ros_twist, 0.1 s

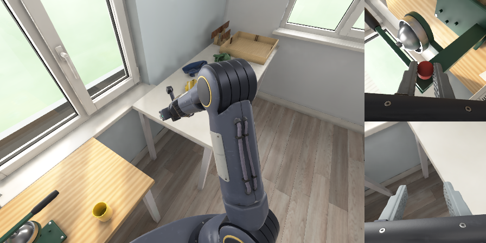R 624 -169 212, 65 13 -75, 21 -98 0, 53. L 225 476 190, 84 -6 -54, -41 57 -71, 22. Base. Camera 46 -27 802, 63 -24 -74, -36 -93 0

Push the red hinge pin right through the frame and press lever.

right_twist: {linear: {x: 0.000, y: 0.000, z: 0.000}, angular: {x: 0.00, y: 0.00, z: 0.00}}
right_gripper: {position: 0.053}
left_twist: {linear: {x: 0.018, y: 0.017, z: -0.001}, angular: {x: 0.00, y: 0.00, z: 0.00}}
left_gripper: {position: 0.000}
cmd_vel: {linear: {x: 0.000, y: 0.000}, angular: {z: 0.00}}
